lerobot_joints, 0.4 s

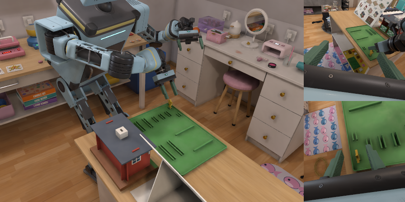R joints 114 -6 -105 95 -131 96 121, 491 73 851, 62 -17 -76, -27 -96 -1, 51. L joints 19 49 31 131 -82 62 -32, 443 320 1022, 65 -69 -31, -75 -66 -9, 110. Torso joints 388. Base. Camera 1041 -848 1551, -48 66 -57, 79 61 4
{"right_j1.pos": 114.2, "right_j2.pos": -6.0, "right_j3.pos": -105.1, "right_j4.pos": 94.7, "right_j5.pos": -130.7, "right_j6.pos": 95.8, "right_j7.pos": 120.7, "right_grip.pos": 46, "left_j1.pos": 18.8, "left_j2.pos": 49.5, "left_j3.pos": 30.8, "left_j4.pos": 130.6, "left_j5.pos": -82.4, "left_j6.pos": 61.9, "left_j7.pos": -31.6, "left_grip.pos": 100, "t1.pos": 388.0, "forward.pos": 0.0, "left.pos": 0.0, "turn_left.pos": 0.0}

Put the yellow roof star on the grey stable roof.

{"right_j1.pos": 113.5, "right_j2.pos": -5.9, "right_j3.pos": -105.6, "right_j4.pos": 94.0, "right_j5.pos": -131.0, "right_j6.pos": 95.0, "right_j7.pos": 120.3, "right_grip.pos": 21, "left_j1.pos": 18.9, "left_j2.pos": 49.5, "left_j3.pos": 30.8, "left_j4.pos": 130.6, "left_j5.pos": -82.4, "left_j6.pos": 61.9, "left_j7.pos": -31.7, "left_grip.pos": 100, "t1.pos": 388.0, "forward.pos": 0.0, "left.pos": 0.0, "turn_left.pos": 0.0}
